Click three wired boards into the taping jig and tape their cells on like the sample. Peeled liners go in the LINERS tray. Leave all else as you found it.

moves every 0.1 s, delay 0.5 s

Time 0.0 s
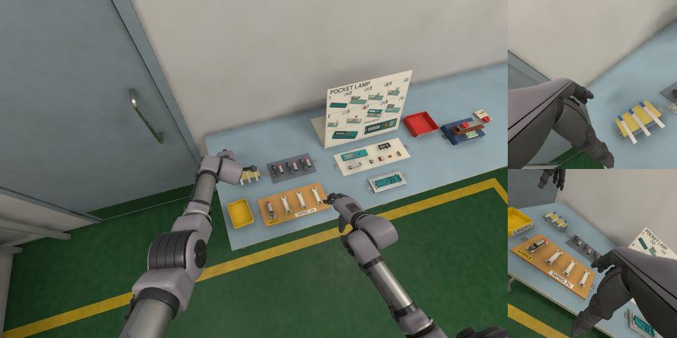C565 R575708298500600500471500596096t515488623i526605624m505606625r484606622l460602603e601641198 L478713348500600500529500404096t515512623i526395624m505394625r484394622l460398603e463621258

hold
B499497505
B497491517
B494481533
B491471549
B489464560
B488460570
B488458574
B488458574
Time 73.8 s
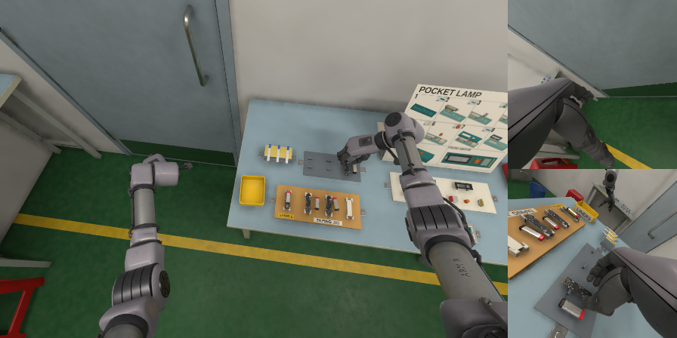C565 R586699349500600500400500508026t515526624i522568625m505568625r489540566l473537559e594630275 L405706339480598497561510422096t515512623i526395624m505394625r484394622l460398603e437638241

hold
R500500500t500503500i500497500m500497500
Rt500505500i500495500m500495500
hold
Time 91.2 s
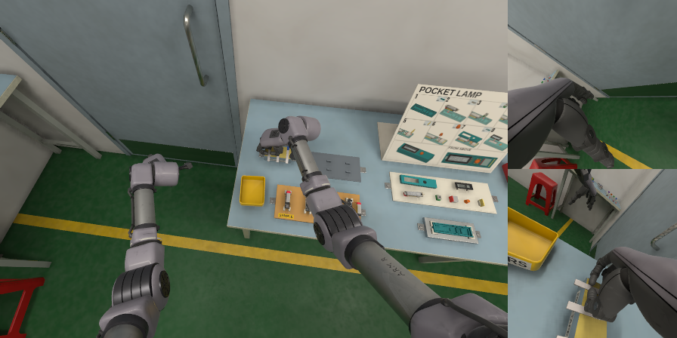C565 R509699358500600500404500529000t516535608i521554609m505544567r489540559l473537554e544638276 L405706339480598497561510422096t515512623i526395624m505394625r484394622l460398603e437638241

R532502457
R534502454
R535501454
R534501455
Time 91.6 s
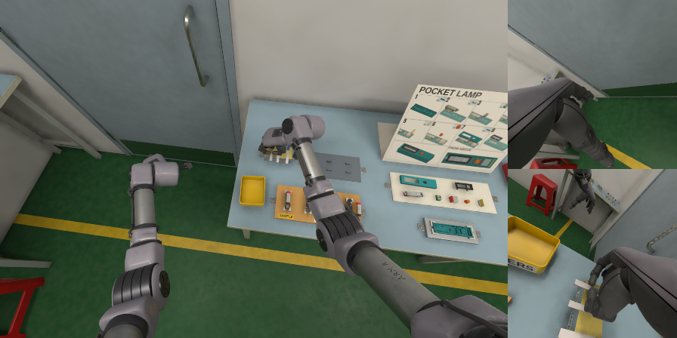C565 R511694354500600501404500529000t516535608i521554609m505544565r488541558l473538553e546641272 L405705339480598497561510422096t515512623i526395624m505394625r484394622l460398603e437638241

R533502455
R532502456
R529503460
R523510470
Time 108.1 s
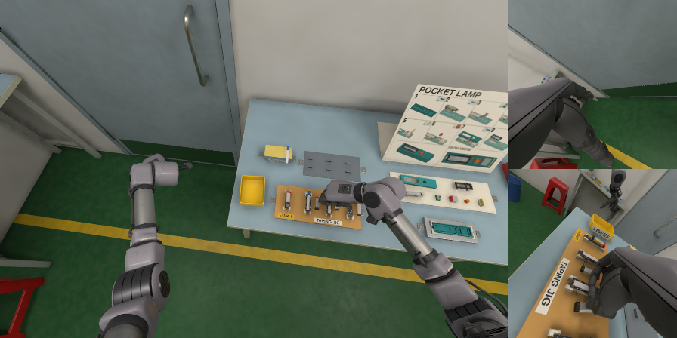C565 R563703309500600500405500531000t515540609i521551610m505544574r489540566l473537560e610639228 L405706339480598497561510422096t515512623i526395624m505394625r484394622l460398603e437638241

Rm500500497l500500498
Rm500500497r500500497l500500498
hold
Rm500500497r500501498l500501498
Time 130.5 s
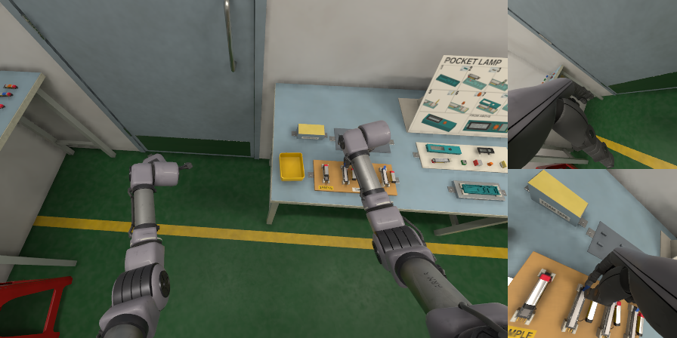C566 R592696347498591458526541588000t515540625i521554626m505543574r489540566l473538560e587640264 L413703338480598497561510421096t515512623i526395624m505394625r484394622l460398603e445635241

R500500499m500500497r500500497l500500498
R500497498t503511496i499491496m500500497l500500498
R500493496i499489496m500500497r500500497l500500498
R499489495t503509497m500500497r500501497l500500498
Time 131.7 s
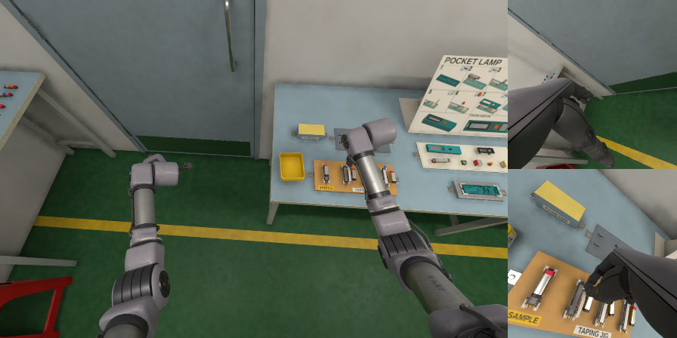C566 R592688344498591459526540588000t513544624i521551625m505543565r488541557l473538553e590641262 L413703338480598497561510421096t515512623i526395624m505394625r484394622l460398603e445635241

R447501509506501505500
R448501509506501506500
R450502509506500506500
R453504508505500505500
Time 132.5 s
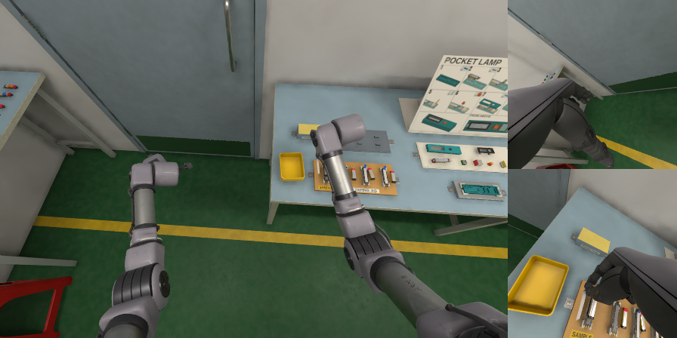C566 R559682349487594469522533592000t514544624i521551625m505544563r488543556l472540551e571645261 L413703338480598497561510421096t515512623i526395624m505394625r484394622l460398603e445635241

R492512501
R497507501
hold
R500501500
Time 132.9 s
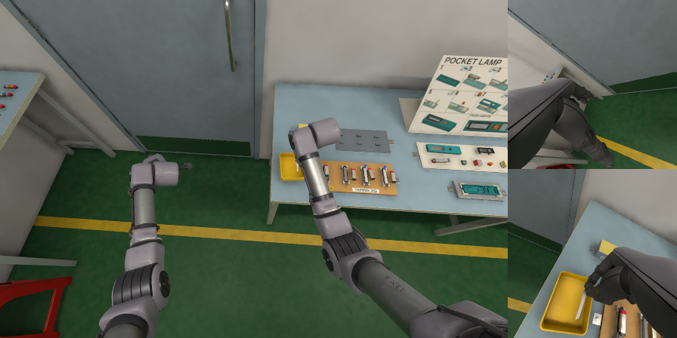C566 R542686351482595474521529593000t514544624i521551625m505544563r488543556l472540551e558645261 L413703338480598497561510421096t515512623i526395624m505394625r484394622l460398603e445635241

hold
hold
hold
R500505501
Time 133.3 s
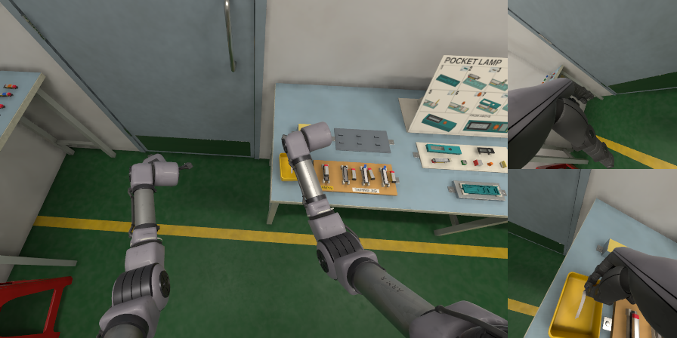C566 R539690352482595475521529593000t514544624i521551625m505544563r488543556l472540551e555645260 L413703338480598497561510421096t515512623i526395624m505394625r484394622l460398603e445635241

R500509501t505510496
R500510502
R501508502t503508498i499492497
R501505501t501503499i500497499
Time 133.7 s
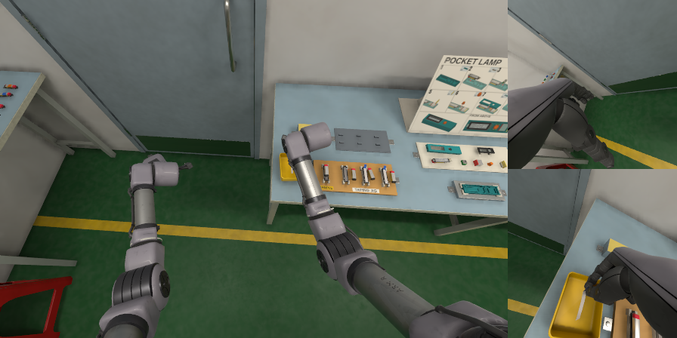C566 R539690352482595475521529593000t514544624i521551625m505544563r488543556l472540551e554645260 L413703338480598497561510421096t515512623i526395624m505394625r484394622l460398603e445635241

R500502500t499500500i500501500
hold
Rt500499500i500501500
hold
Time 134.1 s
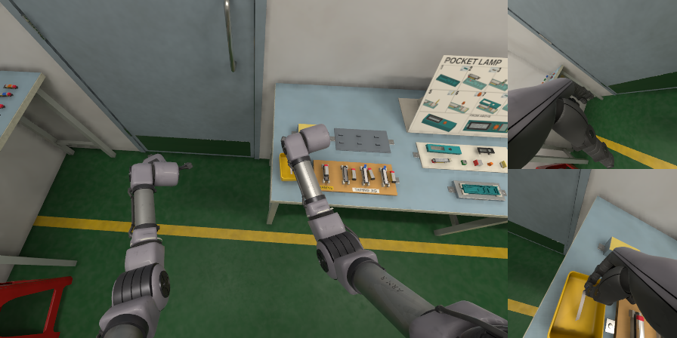C566 R539694352482595475521529593000t515543624i521551625m505544563r488543556l472540551e554644261 L413703338480598497561510421096t515512623i526395624m505394625r484394622l460398603e445635241

Rt501497500i500503500
Rt501492500i501507500m500499503r500499503l500499502
Rt501490500i501509500m500499507r500499505l501498505
Ri501506500m500498507r500499505l501498506
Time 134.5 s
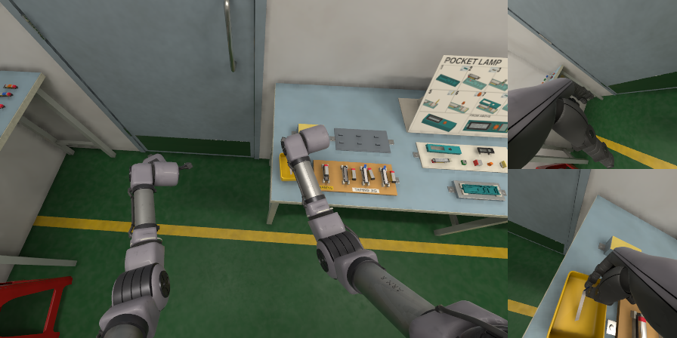C566 R539695352482595475521529593000t513542624i521553626m505544563r488543556l472540551e555644261 L413703338480598497561510421096t515512623i526395624m505394625r484394622l460398603e445635241

Rm500500506r500499505l500499505
Rm500500505r500499505l500500504
Rm500501504r500499504
hold
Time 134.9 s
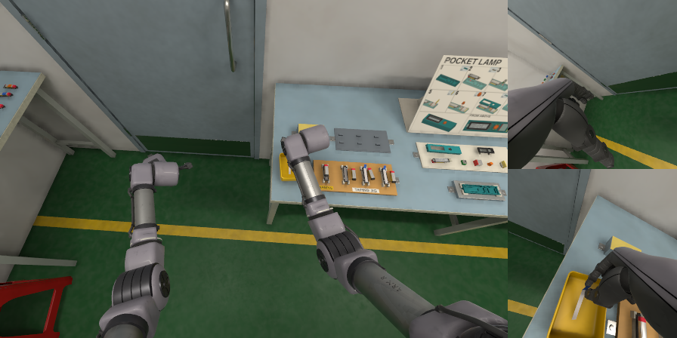C566 R539695352482595475521529593000t514537624i521557626m505544564r488542558l472539552e554644261 L413703338480598497561510421096t515512623i526395624m505394625r484394622l460398603e445635241

hold
hold
R501493500t500497500i500503500
R504487500
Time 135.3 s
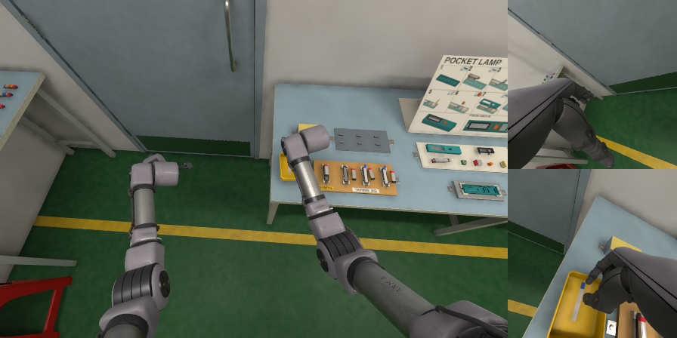C566 R539695352482595475521529593006t515531624i522562626m505543572r489541564l473538559e554644261 L413703338480598497561510421096t515512623i526395624m505394625r484394622l460398603e445635241

R516486499499500499500
R530491498498500498500
R543495497497500497500
R550498497496500497500
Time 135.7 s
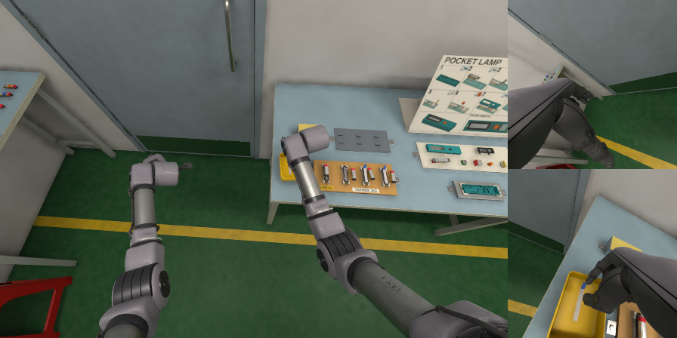C566 R539694352482595475521529593007t515531624i522562626m505544574r489540566l473538559e554644261 L413703338480598497561510421096t515512623i526395624m505394625r484394622l460398603e445635241

R553500497496500497500
R555500497496500497500
R555500496495500496500
R554500496495500496500
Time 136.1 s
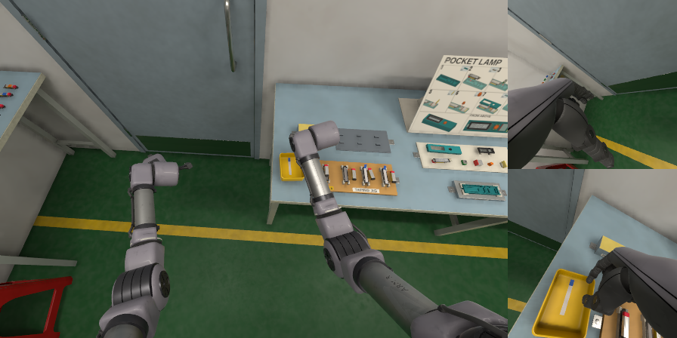C566 R548690352484595473522530593011t514528624i522565626m505544574r489540566l473538559e559645261 L413703338480598497561510421096t515512623i526395624m505394625r484394622l460398603e445635241

R554501497496499496500
R554501496496499496500
R553500496496500496500
R550500497496500497500
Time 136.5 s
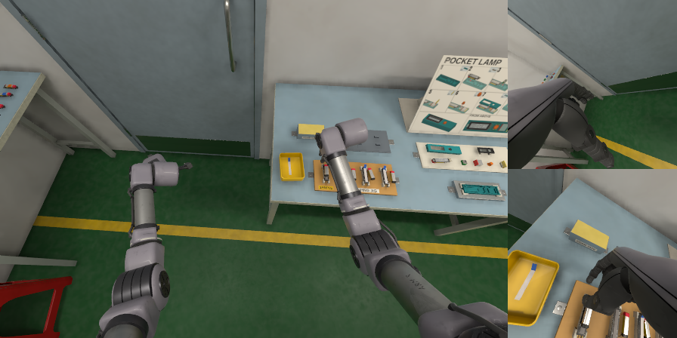C566 R570689351488594468523534591011t514528624i522565626m505544574r489540566l473538559e575644262 L413703338480598497561510421096t515512623i526395624m505394625r484394622l460398603e445635241

R544501498497500497500
R536502498498500498500
R525504498
R516505498500500499500
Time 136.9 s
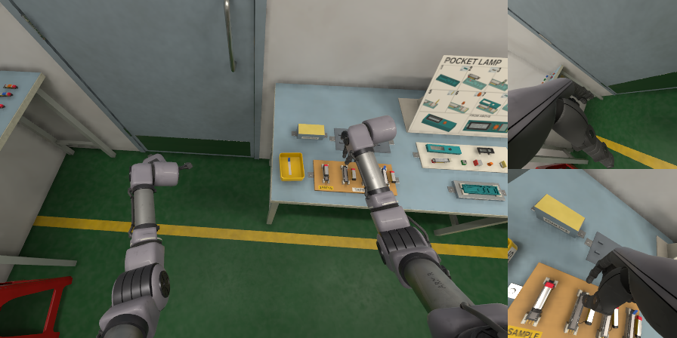C566 R592690349494592462524539589011t514528624i522565626m505544574r489540566l473538559e590640264 L413703338480598497561510421096t515512623i526395624m505394625r484394622l460398603e445635241

R507504499
hold
hold
hold
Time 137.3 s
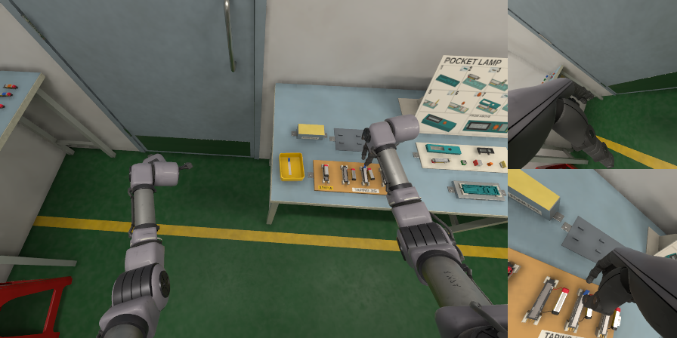C566 R609690348496591458526541587011t514528624i522565626m505544574r489540566l473538559e599635265 L413703338480598497561510421096t515512623i526395624m505394625r484394622l460398603e445635241

hold
R498505499
R497510497499500500500
R497512495
R498510496
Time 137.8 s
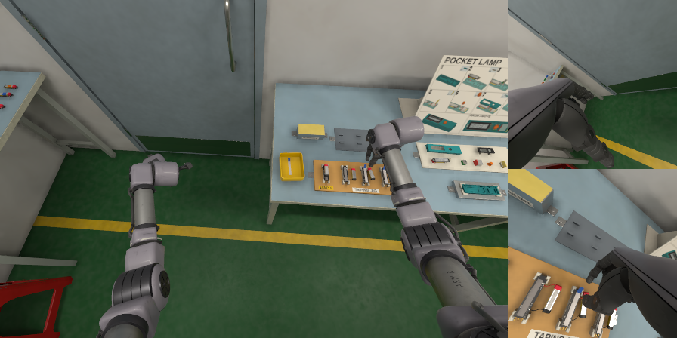C566 R612691348497591458526541587011t514528624i522565626m505544574r489540566l473538559e601634265 L413703338480598497561510421096t515512623i526395624m505394625r484394622l460398603e445635241

R500506498
R500502499
R500500500
Rt501502500i500498500
Rt501505500i500495500
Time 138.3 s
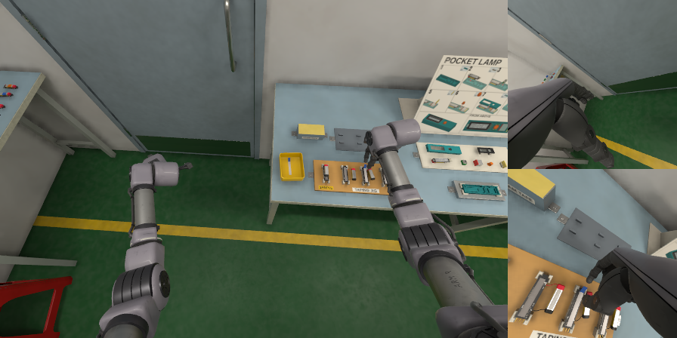C566 R611694347497591458526542587011t514528624i522565626m505544574r489540566l473538559e600635265 L413703338480598497561510421096t515512623i526395624m505394625r484394622l460398603e445635241

hold
Rt500504500i500495500
Rt500503500i500495500
Rt500503500i500495500
Rt500503500i500494500
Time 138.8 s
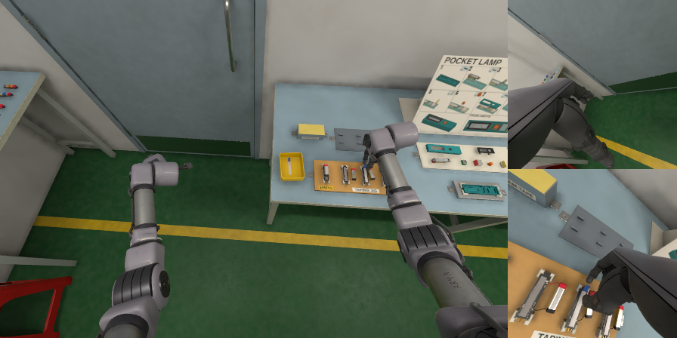C566 R611696346497590458526542587011t515529624i522564626m505544574r489540566l473538559e600635264 L413703338480598497561510421096t515512623i526395624m505394625r484394622l460398603e445635241

Rt500504500i500494500
Ri500494499
Rt500504500i500496499
Rt500504500
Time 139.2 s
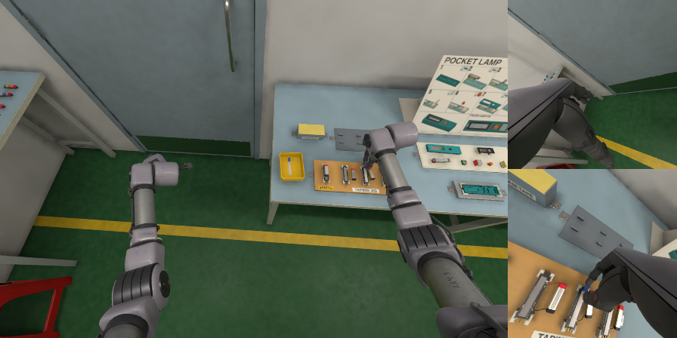C566 R611696346497591458526542587002t515534624i521558626m505544574r489540566l473538559e600635264 L413703338480598497561510421096t515512623i526395624m505394625r484394622l460398603e445635241

Rt500502499i500497499
Rt500505498i499492497m500500498r500500499l500500499
Rt501509496i499488495m500500497r500500497l500500497
Rt501510496m500500497
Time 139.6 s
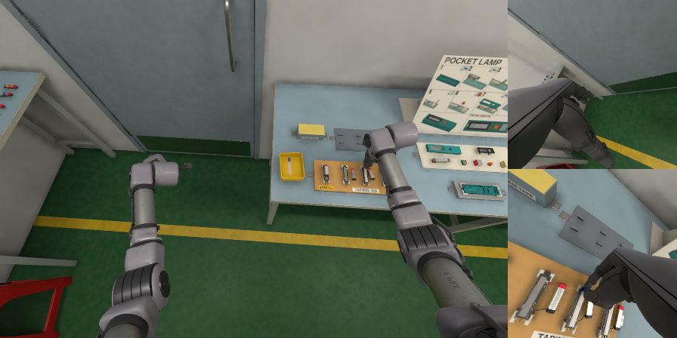C566 R611696346497591458526542587000t515538624i521552626m505544574r489540566l473538559e600635264 L413703338480598497561510421096t515512623i526395624m505394625r484394622l460398603e445635241

R500499500m500500497r500500497
R500496498m500500497r500500497l500500498
R500492496t502509497m500500497l500500498
R500488494t503509497m500500497r500500497l500500498
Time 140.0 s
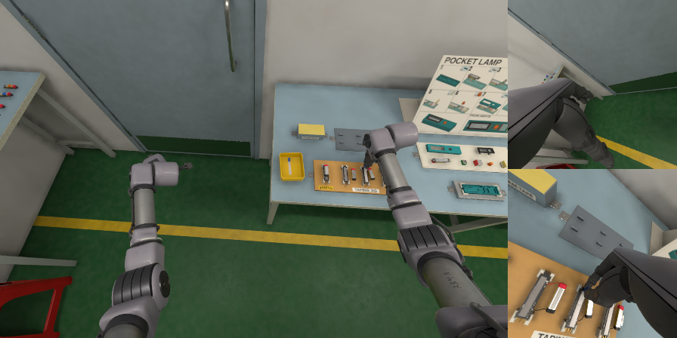C566 R611696346497591458526542587000t515539624i521550625m505544574r489540565l473538559e600635264 L413703338480598497561510421096t515512623i526395624m505394625r484394622l460398603e445635241

R499484494m500500497r500501497l500501498
R498477495
R495473495500500500500m500500497r500501498l500501498
R482477498501500501500
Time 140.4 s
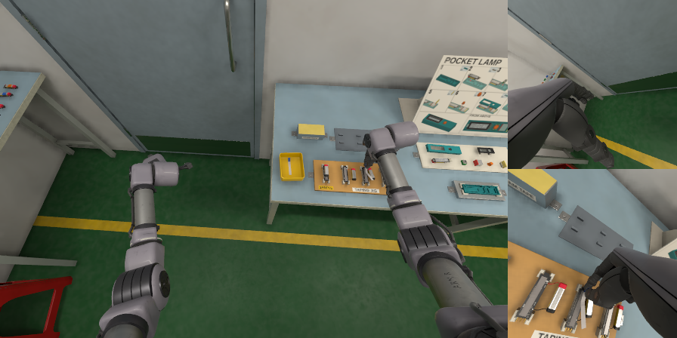C566 R611695346497591458526542587000t514540623i521548625m505544570r489541562l473538556e600635264 L413703338480598497561510421096t515512623i526395624m505394625r484394622l460398603e445635241

R469485501502500502500m500501498r500501498l500501498
R455493505503500503500
R447498508504500504500
R444500509505500504500
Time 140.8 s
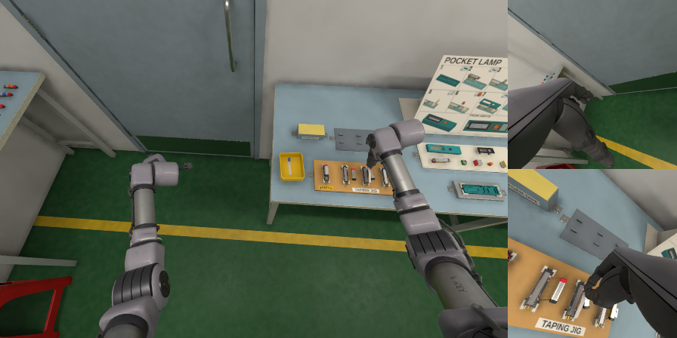C566 R611689344497591458526541587000t514540623i521549625m505544566r488541558l473539554e604635261 L413703338480598497561510421096t515512623i526395624m505394625r484394622l460398603e445635241

R444500509505500504500
R443501509504500504500
R442501509504500505500
R443501509505501504500
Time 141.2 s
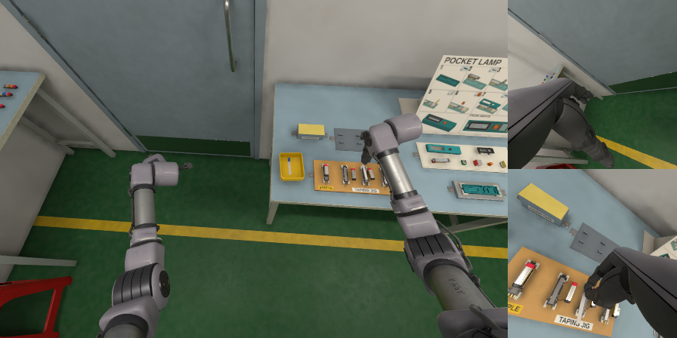C566 R599682344495592461525539589000t514540623i521549625m505545564r488542556l472540551e601637260 L413703338480598497561510421096t515512623i526395624m505394625r484394622l460398603e445635241

R444501509505501504500
R446503508504500504500
R451505507504500504500
R462513505
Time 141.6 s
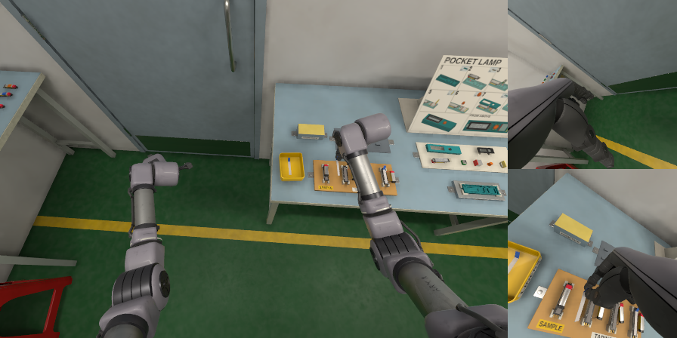C566 R576682347490594467523535591000t514540623i521549625m505545563r488543556l472540551e584643261 L413703338480598497561510421096t515512623i526395624m505394625r484394622l460398603e445635241

R473518503
R483518502501500500500
R490514501
R496508500t504509497m500500499
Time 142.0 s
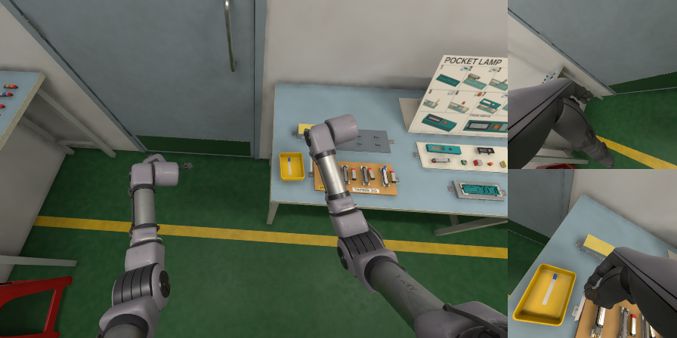C566 R553682351484595473522530593000t514540623i521549625m505545563r488543556l472540551e565645262 L413703338480598497561510421096t515512623i526395624m505394625r484394622l460398603e445635241

hold
hold
hold
hold
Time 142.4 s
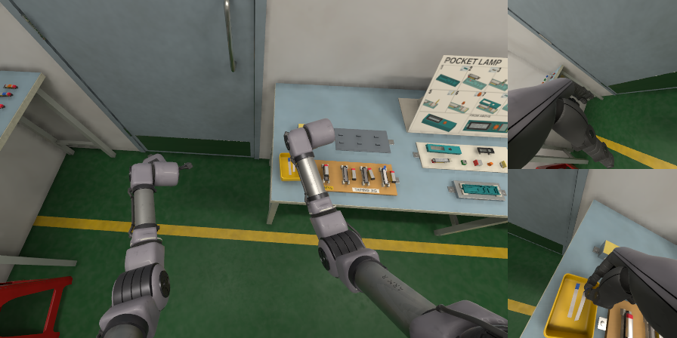C566 R540688353482595475521529593000t514540623i521549625m505545563r488543556l472540551e555644261 L413703338480598497561510421096t515512623i526395624m505394625r484394622l460398603e445635241

hold
hold
R501500501
hold
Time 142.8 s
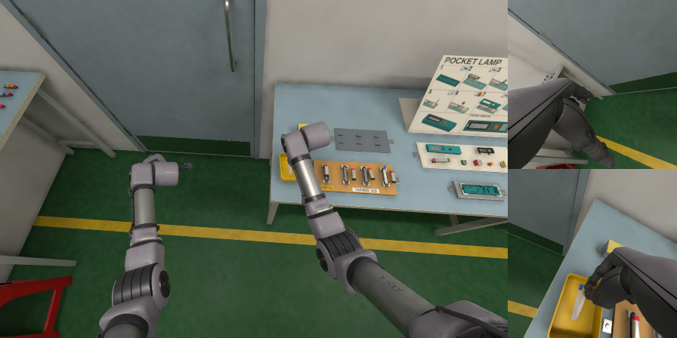C566 R539690353482595475521528594000t515540623i521549625m505545563r488543556l472540551e554644261 L413703338480598497561510421096t515512623i526395624m505394625r484394622l460398603e445635241

hold
hold
R500505500
R500509499
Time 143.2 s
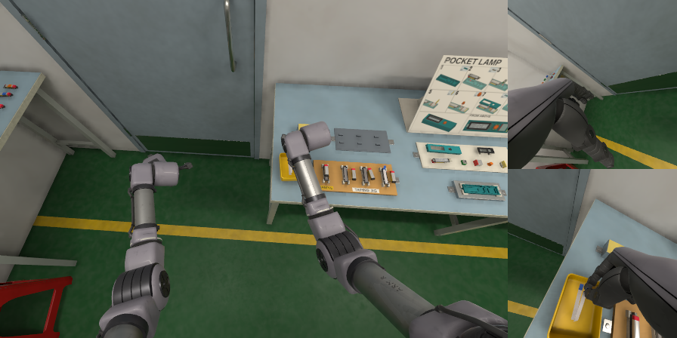C566 R539690353482595475521528594000t515540623i521549625m505545563r488543556l472540551e554644261 L413703338480598497561510421096t515512623i526395624m505394625r484394622l460398603e445635241

R500511499499500501500
R500509499t502507498i499493497
R500505500t501502499i500497499
R500502500t500499500i500501500
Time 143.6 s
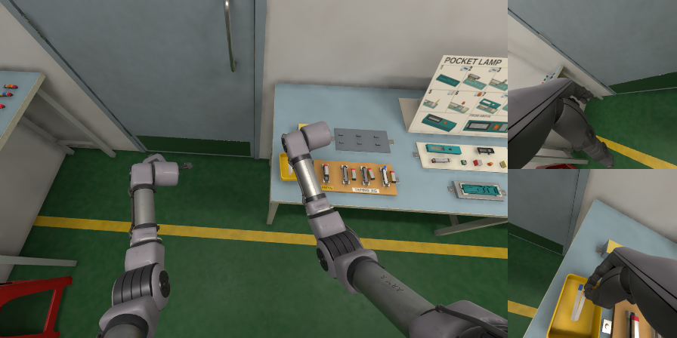C566 R540690353482595475521528594000t515540623i521549625m505545563r488543556l472540551e554644261 L413703338480598497561510421096t515512623i526395624m505394625r484394622l460398603e445635241

hold
Ri500501500
Rt500499500i500501500
Rt500497500i500503500
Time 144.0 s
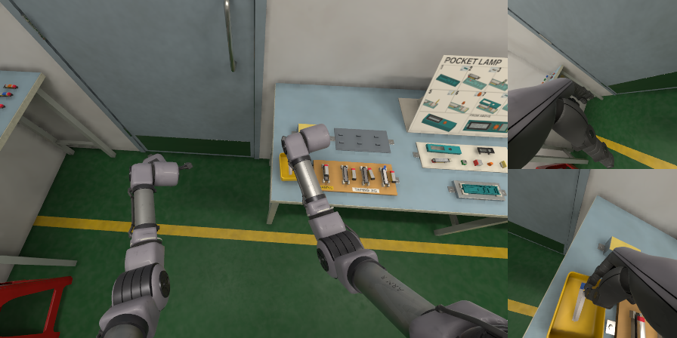C566 R539694353482595475521529593000t515540623i521549625m505545562r488543556l472540551e555644261 L413703338480598497561510421096t515512623i526395624m505394625r484394622l460398603e445635241

Rt501492500i501510499m500499503r500499503l500499502
Rt501492500i501511500m500499506r500498506l500499504
Rt500495501m500500507r500497507l500499504
Rm500500506r500499506l500499505
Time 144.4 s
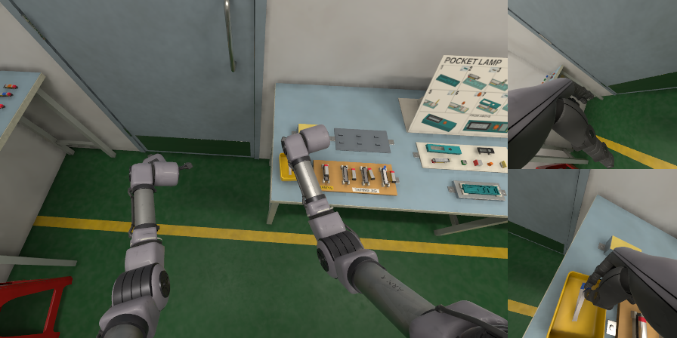C566 R539695353482595475521529593000t515538624i521550625m505545562r488543556l472540551e555644261 L413703338480598497561510421096t515512623i526395624m505394625r484394622l460398603e445635241

Rt500501501i500501501m500500506r500500504l500499504
Rt500501500r500500503l500499503
Rr500500502l500499502
Rm500500501
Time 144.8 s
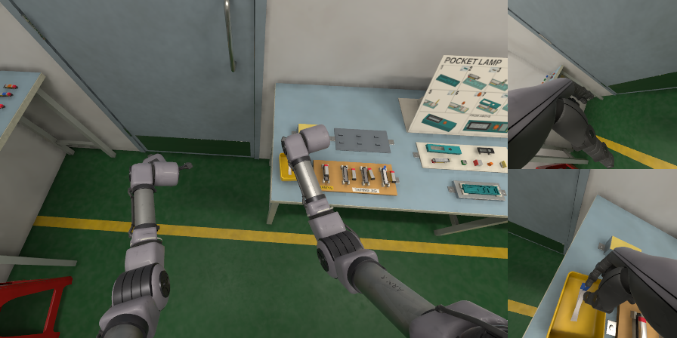C566 R539695353482595475521529593004t515532624i521558624m505544565r488541558l473539553e555644261 L413703338480598497561510421096t515512623i526395624m505394625r484394622l460398603e445635241

hold
R500499500t500499500i500501500
R502492500t500497500i500503500
R505485500
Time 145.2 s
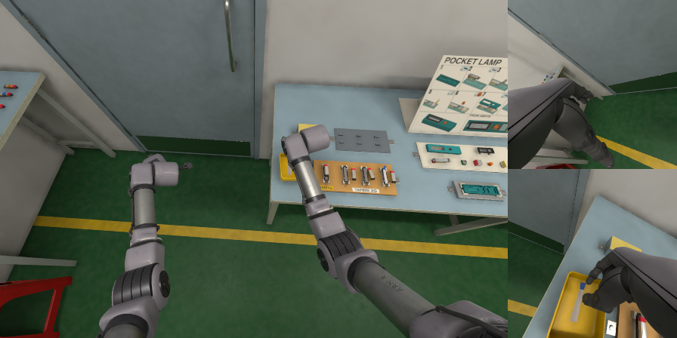C566 R539695353482595475521529593007t515531625i522562626m505544573r489540565l473538558e555644261 L413703338480598497561510421096t515512623i526395624m505394625r484394622l460398603e445635241

R519486499499500499500
R533491498498500498500
R548496497497499497500
R554498497497499497500
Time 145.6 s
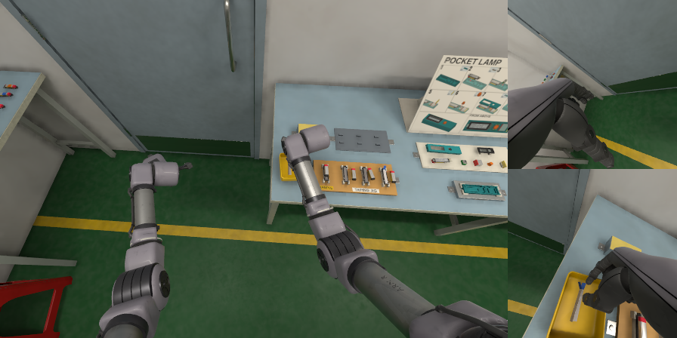C566 R539695353482595475521529593007t515531624i522562626m505544574r489540566l473537559e555644261 L413703338480598497561510421096t515512623i526395624m505394625r484394622l460398603e445635241

R557499497496500497500
R558500496496500497500
R558500497497499497500
R558500496497499497500
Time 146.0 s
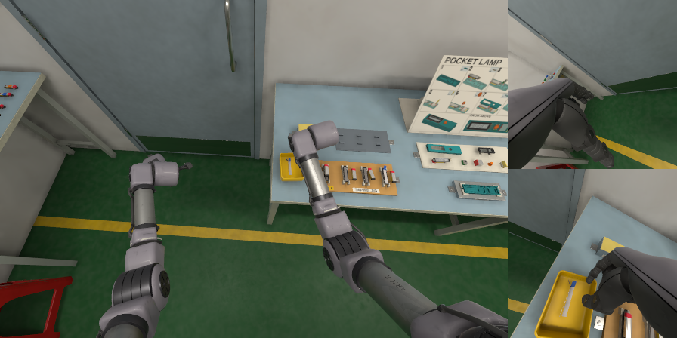C566 R547690352483595474522530593011t515528624i522565626m505544574r489540566l473537559e560645261 L413703338480598497561510421096t515512623i526395624m505394625r484394622l460398603e445635241

R559500496496500497500
R559499497496500496500
R558500497497500496500
R557500496497500497500
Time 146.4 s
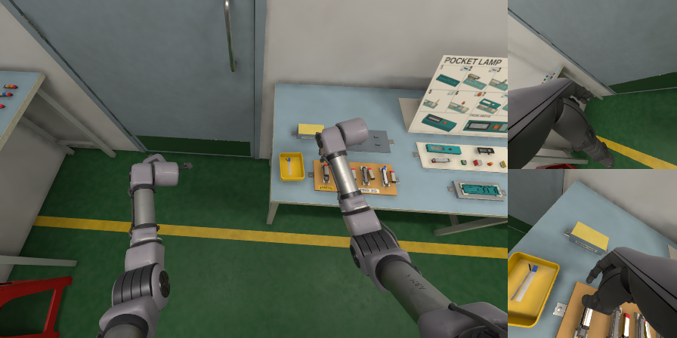C566 R570689351487594469522533592011t515528624i522565626m505544574r489540566l473537559e577643262 L413703338480598497561510421096t515512623i526395624m505394625r484394622l460398603e445635241

R558500496497500497500
R555500497497500497500
R548500498497500497500
R539501497498500497500
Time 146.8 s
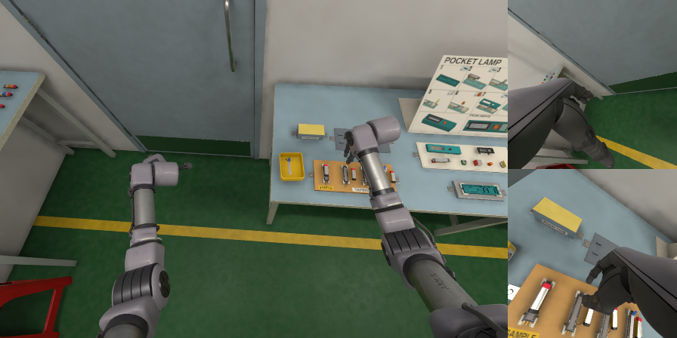C566 R594689350492593464523537590011t515528624i522565626m505544574r489540566l473537559e594638263 L413703338480598497561510421096t515512623i526395624m505394625r484394622l460398603e445635241

R528503498
R518505498
R507504500
R502502500
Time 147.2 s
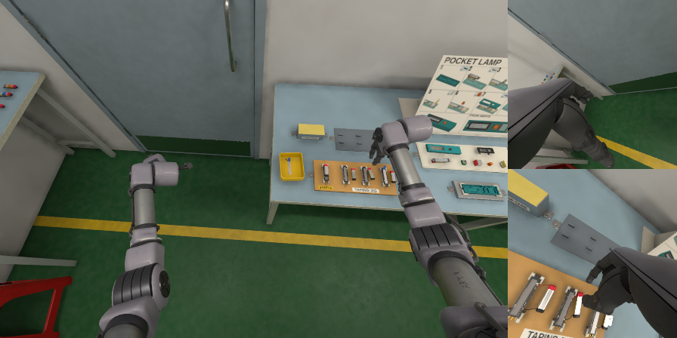C566 R617689348496591460525540588011t515528624i522565626m505544574r489540566l473537559e606631265 L413703338480598497561510421096t515512623i526395624m505394625r484394622l460398603e445635241

hold
hold
hold
R498504498
